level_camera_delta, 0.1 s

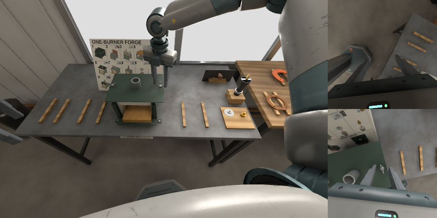R -15 427 479, 0 100 0, 91 0 -41, 46. L -472 363 199, 0 100 0, -52 0 85, 96. Base. Camera 1349, 0 80 60, 100 0 0

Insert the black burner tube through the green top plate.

R524466502500509501500 L500500500 B500500500
